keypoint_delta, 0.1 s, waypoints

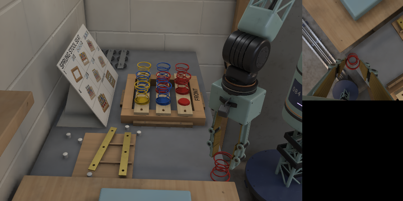R 237 630 669, 0 100 0, -70 0 72, 59. Base. Camera 1575, 1 55 84, 100 -2 0

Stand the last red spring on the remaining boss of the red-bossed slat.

R498465508496500503503499497 B500500500
